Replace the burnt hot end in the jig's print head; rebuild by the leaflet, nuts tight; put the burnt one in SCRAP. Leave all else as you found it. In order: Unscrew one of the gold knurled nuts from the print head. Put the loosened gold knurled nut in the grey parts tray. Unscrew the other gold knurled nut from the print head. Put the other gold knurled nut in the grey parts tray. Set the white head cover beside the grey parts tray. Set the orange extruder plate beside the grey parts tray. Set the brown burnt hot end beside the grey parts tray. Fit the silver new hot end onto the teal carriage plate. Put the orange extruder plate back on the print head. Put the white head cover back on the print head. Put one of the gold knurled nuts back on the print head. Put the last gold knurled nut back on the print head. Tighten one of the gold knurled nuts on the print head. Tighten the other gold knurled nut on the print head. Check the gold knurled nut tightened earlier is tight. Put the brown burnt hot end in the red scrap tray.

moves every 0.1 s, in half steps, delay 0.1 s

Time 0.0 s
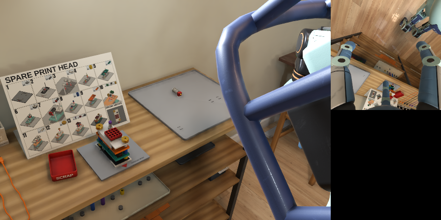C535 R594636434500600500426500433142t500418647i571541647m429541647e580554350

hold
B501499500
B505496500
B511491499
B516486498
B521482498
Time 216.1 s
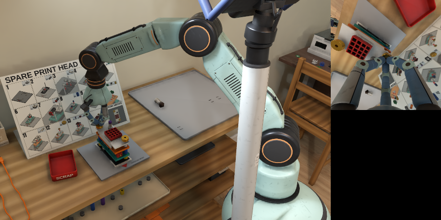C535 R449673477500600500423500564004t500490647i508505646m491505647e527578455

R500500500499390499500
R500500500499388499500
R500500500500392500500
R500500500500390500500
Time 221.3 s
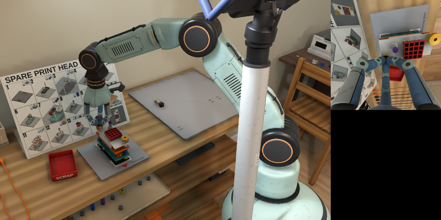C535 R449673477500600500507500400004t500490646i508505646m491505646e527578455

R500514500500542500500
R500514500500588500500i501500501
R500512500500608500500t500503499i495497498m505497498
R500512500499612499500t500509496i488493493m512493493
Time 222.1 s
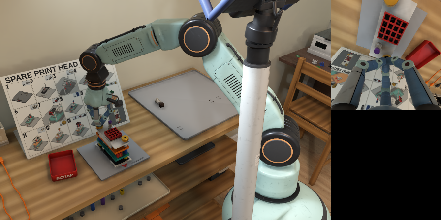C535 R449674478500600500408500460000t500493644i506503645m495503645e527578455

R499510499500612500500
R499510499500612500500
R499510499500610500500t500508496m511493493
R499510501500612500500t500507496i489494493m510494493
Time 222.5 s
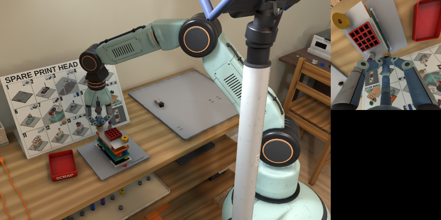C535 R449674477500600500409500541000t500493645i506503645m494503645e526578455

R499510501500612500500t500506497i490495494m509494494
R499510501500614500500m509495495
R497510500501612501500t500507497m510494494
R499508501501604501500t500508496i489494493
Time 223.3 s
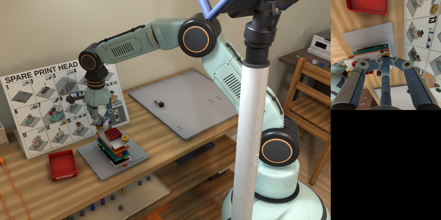C535 R449673478500600500501500600000t500493645i506503645m494503645e527578455

R501498499500394500500
R500500500500388500500
R500500500500390500500
R500500500500390500500
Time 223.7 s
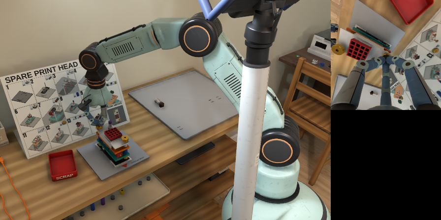C535 R449673477500600500430500571004t500490647i509505647m491505647e527578455

R500500500500388500500
R500500500499390499500
R500500500499390499500
R500502500500392500500
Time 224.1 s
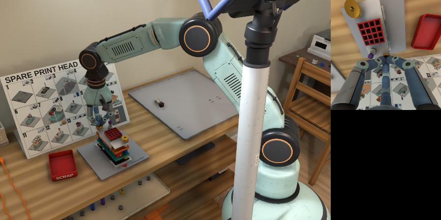C535 R449673477500600500400500505004t500490647i509505647m491505647e527578455

R500500500500392500500
R500500500500390500500
R500500500500390500500
R500500500500390500500
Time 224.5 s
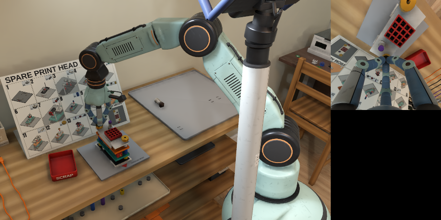C535 R449673477500600500428500430004t500490647i509505647m491505647e527578455

R500500500500390500500
R500502500500398500500
R500510500500438500500
R500518500500486500500
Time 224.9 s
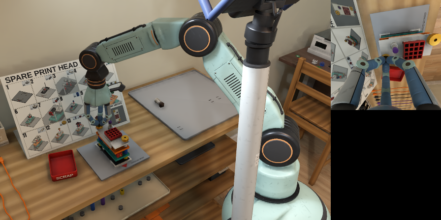C535 R449673477500600500508500400004t500490647i509505647m491505647e527578455

R500514500500544500500
R500514500500588500500
R500514500500608500500m500499500
R500514500499612499500i499500500
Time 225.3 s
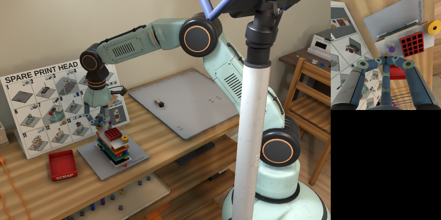C535 R449674477499600500469500405004t500491646i509505646m492506646e527578455

R500514500499614499500
R499514501499612499500
R499514501500612500500
R499514501501612499500m499499501
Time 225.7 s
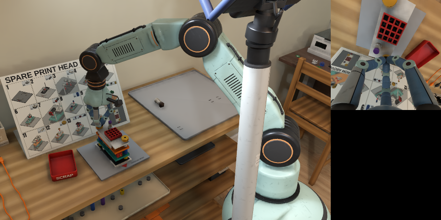C535 R449674477500600500409499460003t500491646i509504646m493505646e527578455

R499514501500614500500
R499514501500612500500i498501501m498499501
R500514503500612500500t500499501
R500514503500612500500t500498501i498502501m497499501
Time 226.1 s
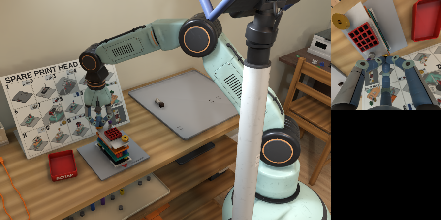C535 R449674477500600500409500541002t500491646i509504646m493505646e526578455

R501514501500612500500
R501514501500614500500m497500501
R501514501499614499500i499503501
R501514501500604497500m497501501
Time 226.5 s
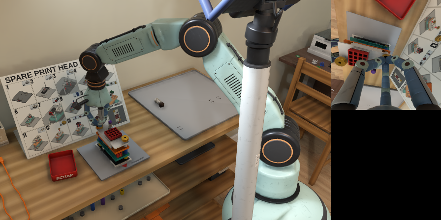C535 R449674477499600500469500595002t500490646i508503647m492504646e527578455

R501514501501566499500i499504501
hold
hold
Ri499505501m497502501
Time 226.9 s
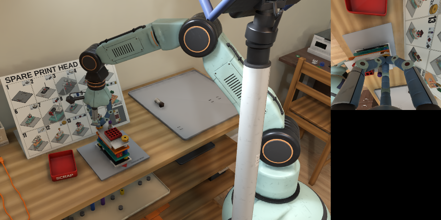C535 R449674477499600500508500600002t500490646i508503647m492504646e527578455

R503512503
R503504503
R501496501500494497500m498502501
R501494501499456499500t500499501i501504500
R500496500500414500500t500501500i501500500m501500500
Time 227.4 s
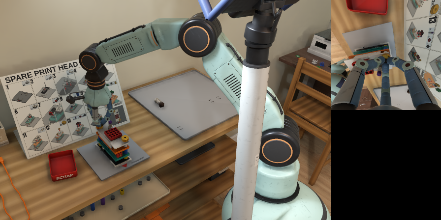C535 R449674477500600500501500600006t500489647i507508647m489506647e527578455

R500498500500394500500i501497500m502499500
R500500500500392500500i501497500
R500500500500388500500
R500500500500390500500
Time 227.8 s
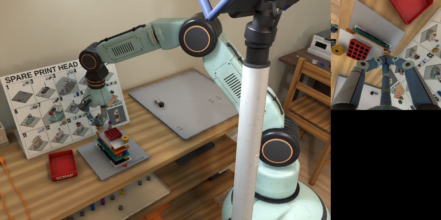C535 R449673477500600500429500571004t500490647i508506647m491505647e527578455

R500500500500392500500
R500500500500388500500
R500500500499390499500
R500502500500392497500
